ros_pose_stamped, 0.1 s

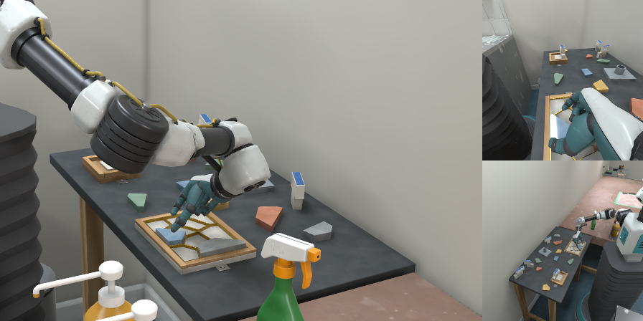R 279 -359 65, -38 46 -80, 77 63 0, 39, tips 15 10 124, 15 84 126, 6 44 74, -10 40 66, -22 39 59. Camera -882 -1273 764, 78 51 -36, 56 -83 4
pose: {position: {x: 0.2792, y: -0.3587, z: 0.0646}, orientation: {x: -0.407, y: -0.858, z: -0.133, w: 0.286}}
gripper: {position: 0.0387}
thumb: {thumb_x: 0.0151, thumb_y: 0.0102, thumb_z: 0.1243}
index: {index_x: 0.0150, index_y: 0.0837, index_z: 0.1257}
middle: {middle_x: 0.0062, middle_y: 0.0440, middle_z: 0.0738}
ring: {ring_x: -0.0097, ring_y: 0.0403, ring_z: 0.0657}
little: {little_x: -0.0217, little_y: 0.0394, little_z: 0.0591}

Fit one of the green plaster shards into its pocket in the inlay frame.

pose: {position: {x: 0.3010, y: -0.3398, z: 0.0648}, orientation: {x: -0.378, y: -0.870, z: -0.124, w: 0.289}}
gripper: {position: 0.0385}
thumb: {thumb_x: 0.0151, thumb_y: 0.0097, thumb_z: 0.1244}
index: {index_x: 0.0150, index_y: 0.0839, index_z: 0.1257}
middle: {middle_x: 0.0062, middle_y: 0.0439, middle_z: 0.0734}
ring: {ring_x: -0.0097, ring_y: 0.0403, ring_z: 0.0658}
little: {little_x: -0.0216, little_y: 0.0395, little_z: 0.0592}
